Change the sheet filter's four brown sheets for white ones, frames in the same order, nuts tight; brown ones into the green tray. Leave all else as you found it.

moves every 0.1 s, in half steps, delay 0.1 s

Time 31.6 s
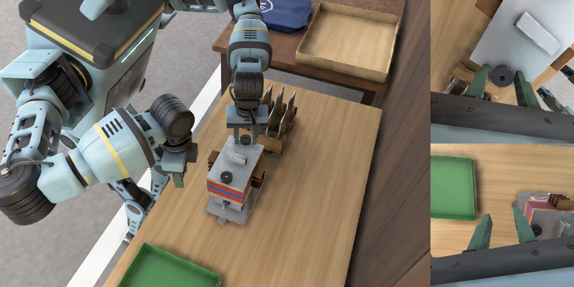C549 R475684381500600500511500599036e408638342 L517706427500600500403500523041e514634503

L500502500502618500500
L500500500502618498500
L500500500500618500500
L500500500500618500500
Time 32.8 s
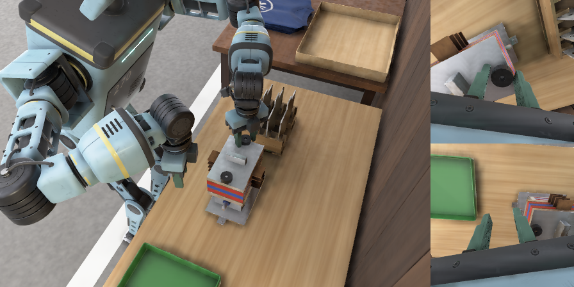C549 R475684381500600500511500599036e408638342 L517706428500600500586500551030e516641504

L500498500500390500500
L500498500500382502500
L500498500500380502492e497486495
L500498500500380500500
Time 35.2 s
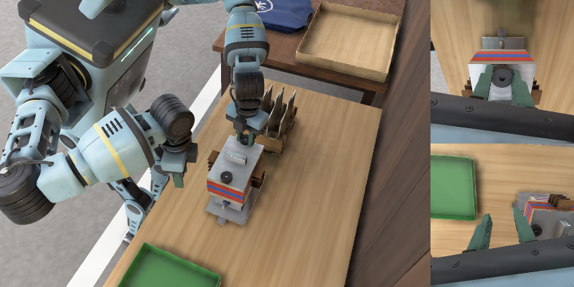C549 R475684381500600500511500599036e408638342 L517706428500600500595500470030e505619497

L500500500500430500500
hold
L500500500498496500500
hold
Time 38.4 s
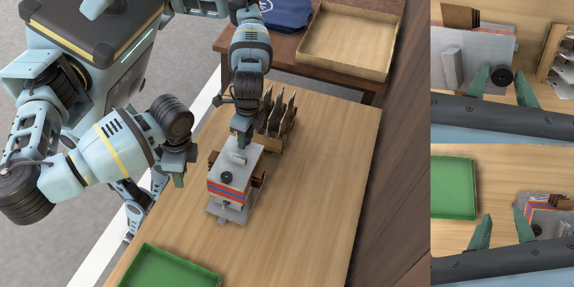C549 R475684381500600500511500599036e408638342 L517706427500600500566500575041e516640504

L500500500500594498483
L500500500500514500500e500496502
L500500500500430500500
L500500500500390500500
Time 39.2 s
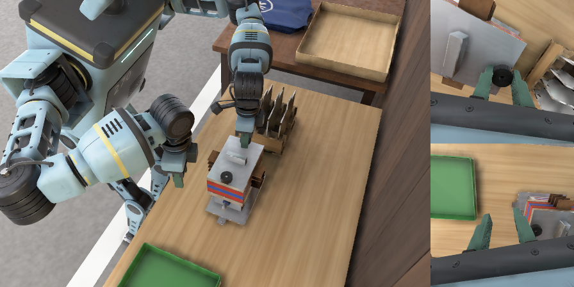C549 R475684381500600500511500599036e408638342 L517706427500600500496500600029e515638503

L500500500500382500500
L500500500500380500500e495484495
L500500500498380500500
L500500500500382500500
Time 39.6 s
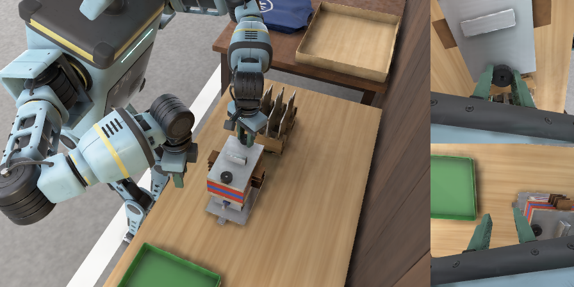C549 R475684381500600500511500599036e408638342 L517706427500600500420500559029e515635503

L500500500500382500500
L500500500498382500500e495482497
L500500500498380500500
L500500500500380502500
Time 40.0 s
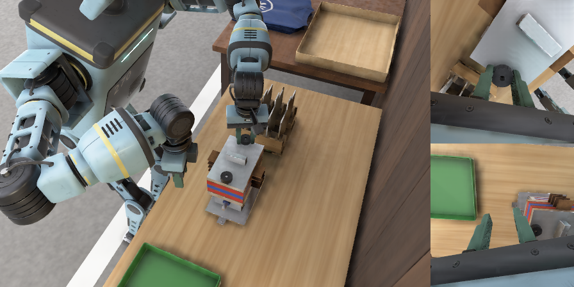C549 R475684381500600500511500599036e408638342 L517706427500600500403500474029e513632502

L500500500500382502500e491480492
L500500500498382500500
L500500500498382500500
L500500500500380502500
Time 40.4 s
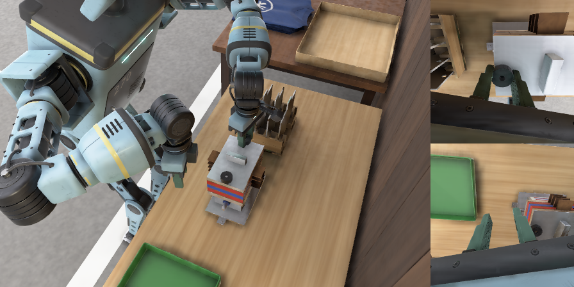C549 R475684381500600500511500599036e408639342 L517706427500600500470500405029e511627501

L500500500500380502500
L500500500498382500500
L500500500500382500500e484474490
L500500500500382500500
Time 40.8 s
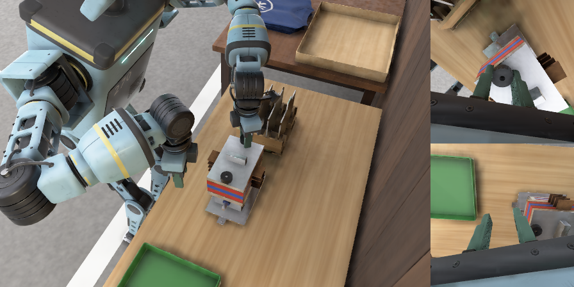C549 R475684381500600500512500599036e408638342 L517705427500600500546500411029e509623499

L500500500500382500500
L500500500500380500500
L500500500500388500500
L500500500498432500500
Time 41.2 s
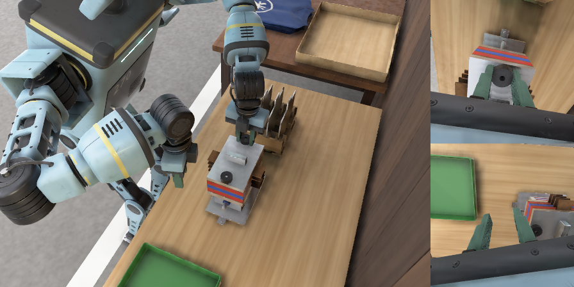C549 R475684381500600500511500599036e408638342 L517705427500600500598500478029e505618496

L500500500498476500500
L500500500500496500500
hold
hold
L500500500500548500512
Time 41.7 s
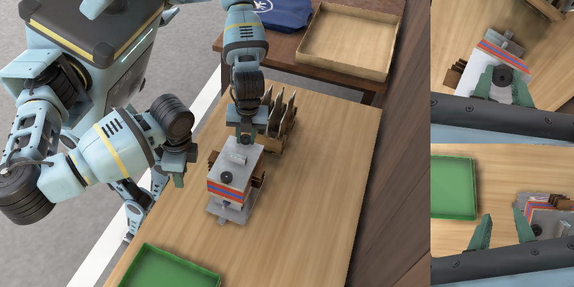C549 R475684381500600500511500599036e408638342 L517705427500600500599500489029e504617496

L500500500500598500500
L500500500500616500500
L500500500500616498500
L500500500500616500500e512516511
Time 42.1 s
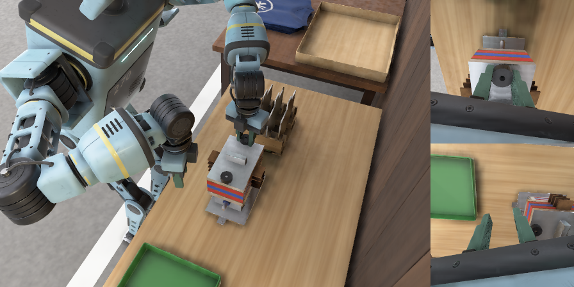C549 R475684381500600500511500599036e408638342 L517705427500600500562500421029e508622499

L500500500500616500500
L500500500500616498500
L500500500500616498500
L500500500500616500500
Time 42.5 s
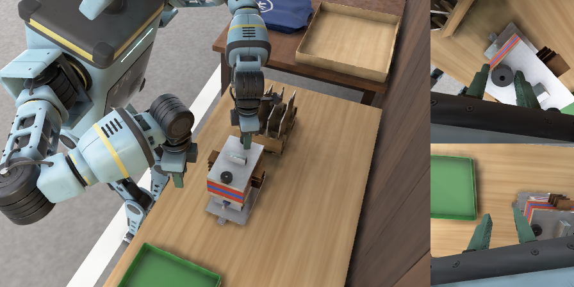C549 R475684381500600500511500599036e408638342 L517705428500600500490500401041e511626501

L500500500500616500500
L500500500500614500500
L500500500500614500500
L500500498500616500500e505516503
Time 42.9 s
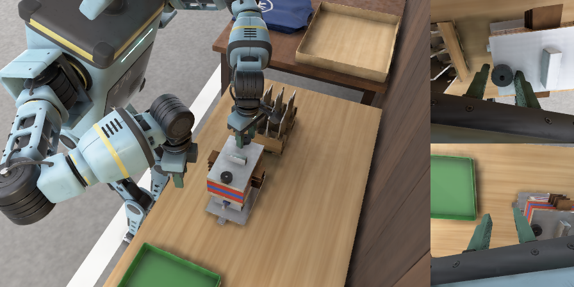C549 R475684381500600500511500599036e408638342 L517705427500600500417500444041e513631502

L500502500500616498500
L500500500500616498500
L500502500500616500500
L500500500500616500500
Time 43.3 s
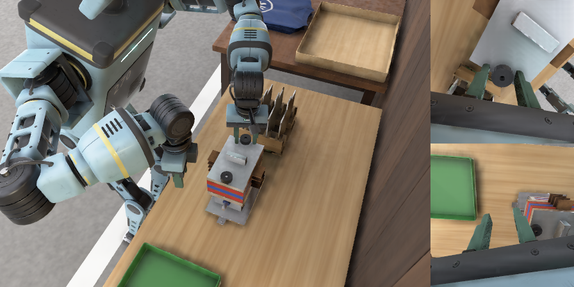C549 R475684381500600500511500599036e408638342 L517705427500600500404500527041e514635503

L500500500500616500500e504508503
L500500500500616500500
L500500500500616498500
L500498500500616498500
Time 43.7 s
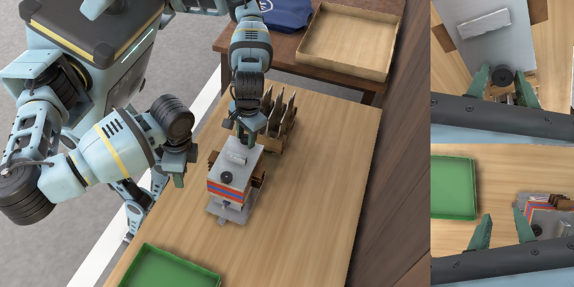C549 R475684381500600500511500599036e408638342 L517705427500600500459500591041e515637504

L500500500500600500483
L500500500500518500500
L500502500500432500500e496488497
L500500500500392500500
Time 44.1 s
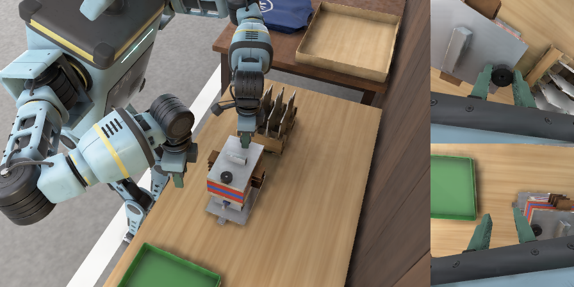C549 R475684381500600500511500599036e408638342 L517705427500600500486500599031e515638504

L500500500500384500500
L500500500500384502492
L500500500500386502500
L500500500500384502500e495482497
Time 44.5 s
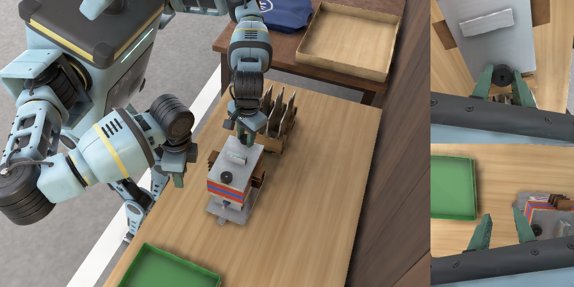C549 R475684381500600500512500599036e408638342 L517705428500600500415500553030e515635503

L500500500500384502500
L500500500500384502500
L500500500500384502500
L500500498500384502500
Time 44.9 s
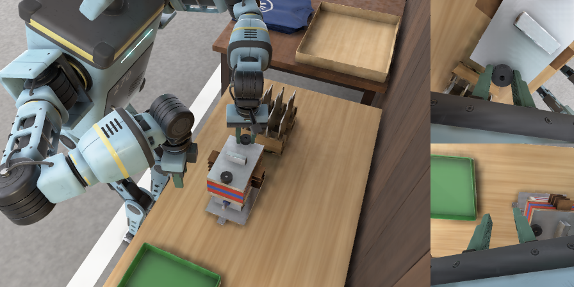C549 R475684381500600500511500599036e408638342 L517705428500600500402500480030e513632502

L500500498500384502500e489476494
L500500498498384500500
L500500500498384500500
L500500500498386500500
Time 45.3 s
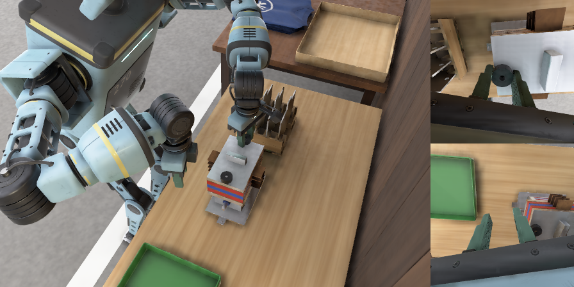C549 R475684381500600500511500599036e408638342 L517705428500600500463500407030e511627501

L500500500500386502500
L500500500498384502500
L500498500498384500500
L500498500500384500500
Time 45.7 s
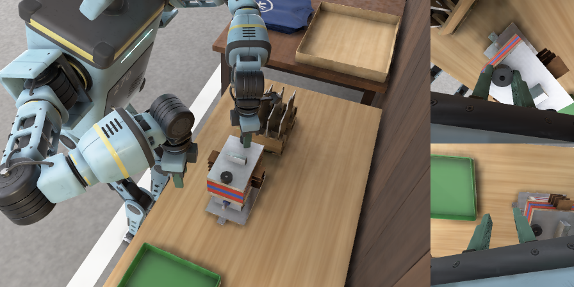C549 R475684381500600500511500599036e408638342 L517705427500600500537500407030e509623499

L500496500500384500500
L500496500500384500500e478470489
L500496500500392500500
L500498500500434500500
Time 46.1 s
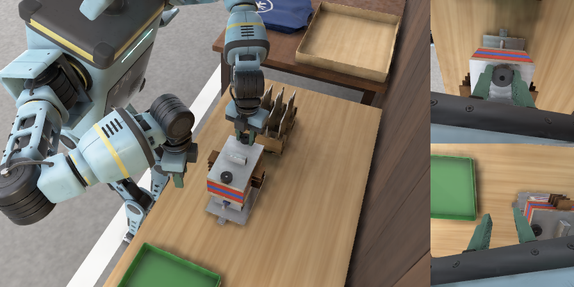C549 R475684381500600500511500599036e408638342 L517705428500600500595500468030e505617497

hold
L500500500500496500500
hold
hold
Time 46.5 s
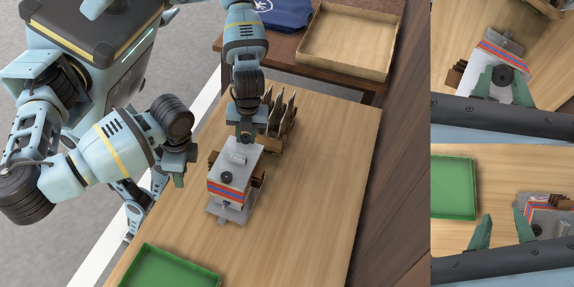C549 R475684381500600500511500599036e408638342 L517704427500600500599500488030e504617496

L500470500500504500500
L500442500500508500500
L504444503500528500500
L507466506500550500500
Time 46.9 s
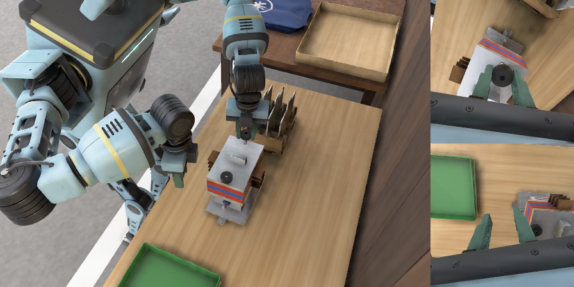C549 R475684381500600500511500599036e408638342 L517695428500600500597500478030e504613499

L509482506500564500500
R502502500500506500500 L511490506500574500500
R507504504500542500500 L511494508500582500500
R515506507498580500503 L511496508500588500500
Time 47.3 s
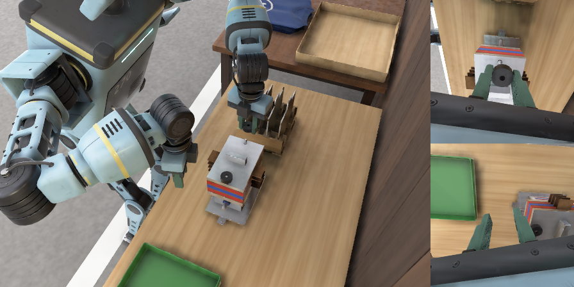C549 R475684381500600500517500598036e409638342 L519693429500600500577500436030e507615502

R520508510498600502500e520492504 L511500508500594500500
R520508510500606500500e519488506 L514502509500598498500
R520508510498608500500e519490506 L514504511500604498500
R520508510498610500500e521492506 L512506511500608500500
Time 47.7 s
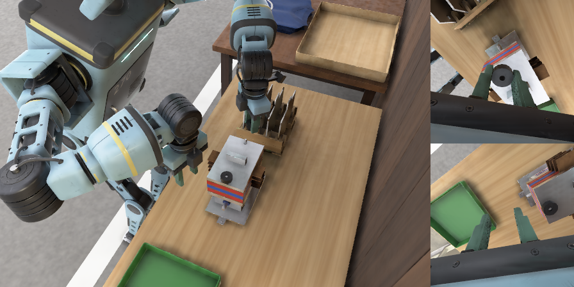C549 R479686383500600500580500560039e413637344 L521693431500600500516500401030e511620506

R520508510498608500500 L514506509500610500500
R520508510498608500500 L514508509500610498500
R521510508500608498500 L514504511500610498500
R518510510500608498503e517492508 L512506511500610500500e511516515
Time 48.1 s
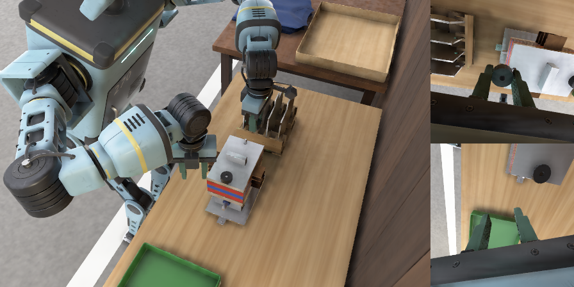C549 R484688386500600500596500473039e418636345 L525694433500600500430500429030e515626509

R518508510498608500500e519488508 L514506511500610500500e508512510
R520506510498610500500e520490510 L514506509500610498500e510518510
R520510510498610500500e521494508 L514508509500610498500e511522508
R520508510498608500500e519496508 L512510511500608500500
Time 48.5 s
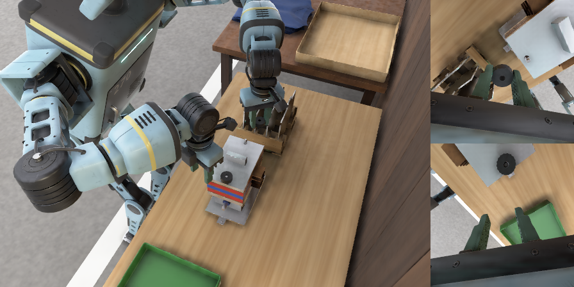C549 R488690388499600500545500411042e423634347 L528696436500600500400500504030e517630511

R520508510498608498500e518490510 L512508509500608500500
R518510510498608500500 L512514511502610500500
R521508508500608500500 L514516511500610498500
R520508510500608498503 L514520511500610498500
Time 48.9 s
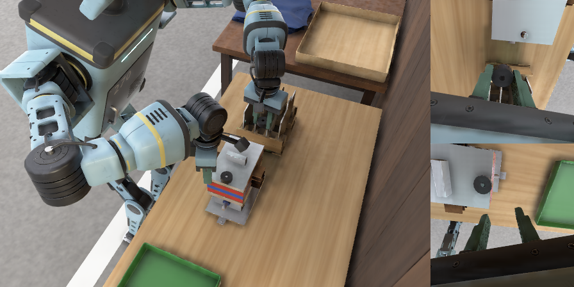C549 R492691390499600500476499403042e427633349 L530698438500600500427500569030e519634514

R520508510498608500500e520488512 L514526509500610500500
R520508510498608500500 L514534509500610500500
R520508510498608500500 L514552511500608500500e507532506
R518508510498608500504 L512574509500598498500
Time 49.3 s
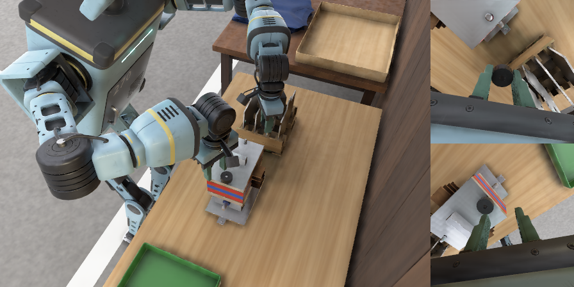C549 R497693392500600500413500451042e431631352 L533705440500600500501500600030e521641516

R520508510498608500500 L507598504500562498500
R521508508500608498500e519488514 L504616501500526500500
R519510508500606498500 L500622500500508500500
R517506508498596500500 L500620500
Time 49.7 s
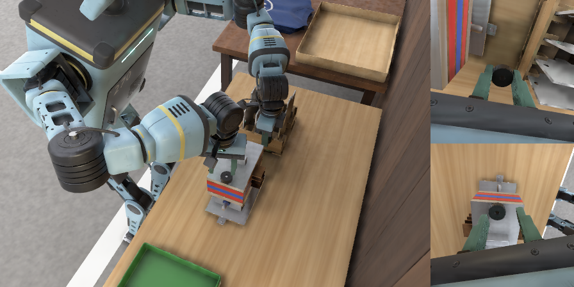C549 R501695394500600500404500530046e435629355 L535727441500600500539500592030e520654514

R509504506500558500500 L500602500
R504500503500520500500 L500578500
R500500500 L500546500
L500522500
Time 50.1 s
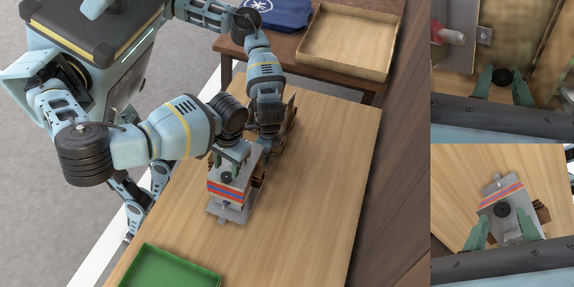C549 R503696395500600500421500562046e437628356 L535748441500600500540500592030e518665511

L500508500
L500504500500500500516
hold
hold
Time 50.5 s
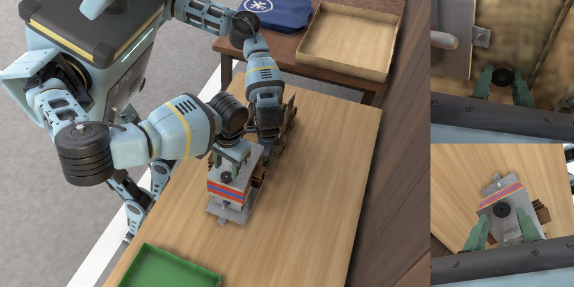C549 R503696395500600500421500561046e437629356 L535749441500600500540500592040e518666511

hold
hold
hold
R500518500
R500534500
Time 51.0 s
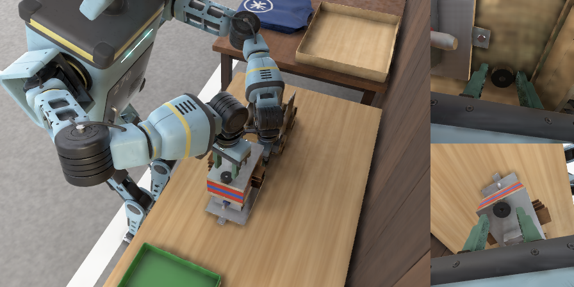C549 R503697395500600500421500561046e437629356 L535749441500600500540500592046e518665511

R500542500
R502538500
R500528500
R500514500
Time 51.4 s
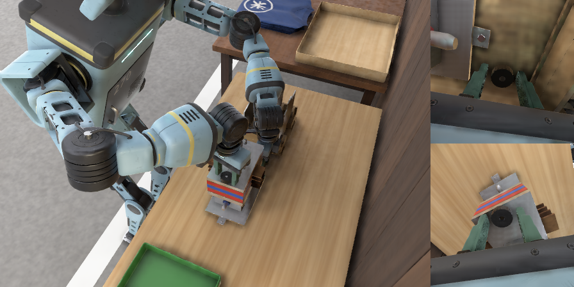C549 R503705395500600500421500561046e439633356 L535749441500600500540500592046e518665511

hold
hold
R500500500500500500466
hold
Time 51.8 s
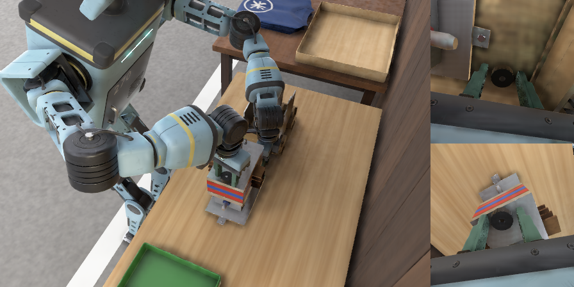C549 R503706395500600500421500561042e439633356 L535749441500600500540500592046e518665511

hold
hold
hold
hold
R500500500500452500500
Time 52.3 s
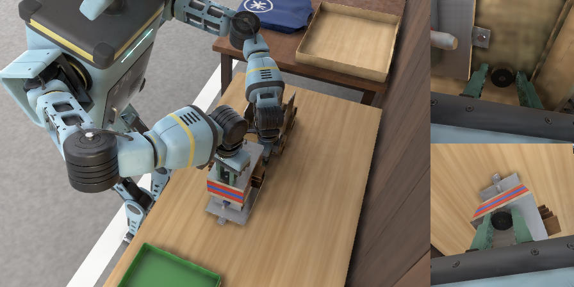C549 R503706395500600500421500561030e439633356 L535749441500600500540500592046e518665511

R500500500502402500500
R500500500502382500500e498506498
R500500500502382500500
R500500498502382500500
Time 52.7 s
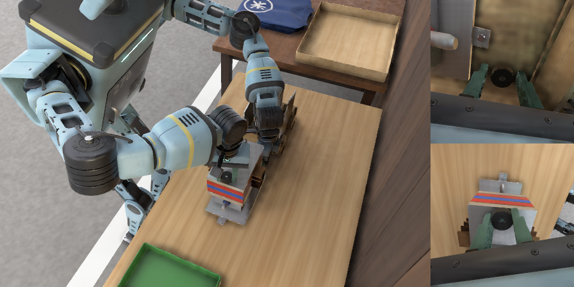C549 R503706395500600500401500486030e438635355 L535749441500600500540500592046e518665511

R500500498502382500500
R500500498500380500500e498506498
R502500498500380500500
R502500498502382500500 L500500500
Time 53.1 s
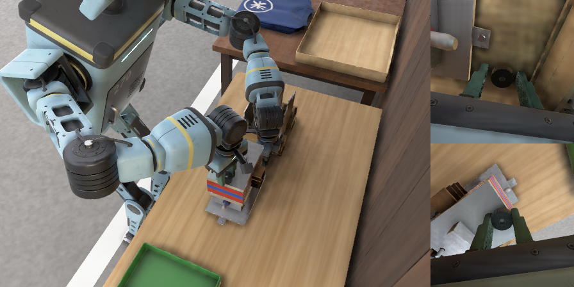C549 R503706395500600500459500409030e438637355 L535749441500600500540500592046e518665511

R502500498502382500500e498508498
R502500500502382500500
R502500500502382500500
R502500500502382500500e502504500
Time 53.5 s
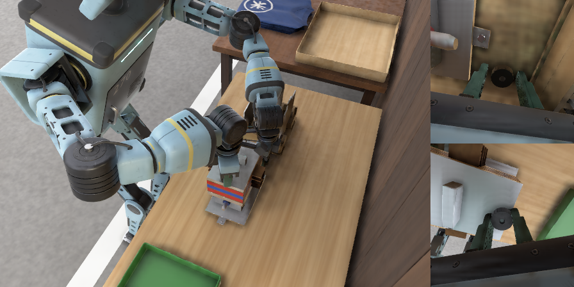C549 R503706395500600499545499411030e438639354 L534749441500600500540500592046e518665511

R502500500502380500500
R502500500502380500500
R502500500502382502500
R502500500502382502500e500500500
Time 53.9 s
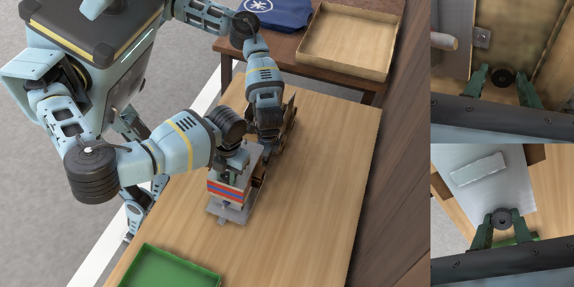C549 R503705395501600499598499479030e438641354 L534749441500600500540500592046e518665511

R502500502502382502500
R502500502502382502500
R502500502502380502500
R500500502502380502500e502504500
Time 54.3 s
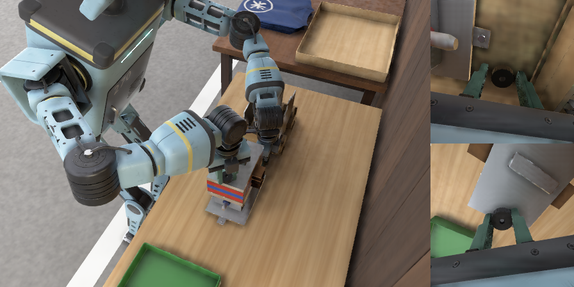C549 R503705395501600500584499554030e438642353 L535749441500600500540500592046e518665511

R500500502502382502500
R500500502500382502500
R500500502500382500500e500504500
R500500500502380500500
